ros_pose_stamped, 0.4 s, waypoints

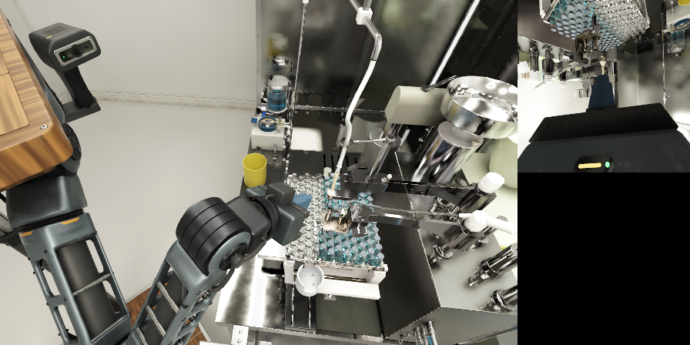R 643 -324 1265, 84 8 -54, -17 98 -12, 0. Camera 399 -500 1686, 41 51 -76, 78 -62 0
pose: {position: {x: 0.6432, y: -0.3238, z: 1.2649}, orientation: {x: -0.103, y: 0.873, z: -0.012, w: 0.477}}
gripper: {position: 0.0000}

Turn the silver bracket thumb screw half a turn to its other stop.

pose: {position: {x: 0.6572, y: -0.3370, z: 1.2382}, orientation: {x: -0.280, y: 0.804, z: -0.153, w: 0.502}}
gripper: {position: 0.0003}
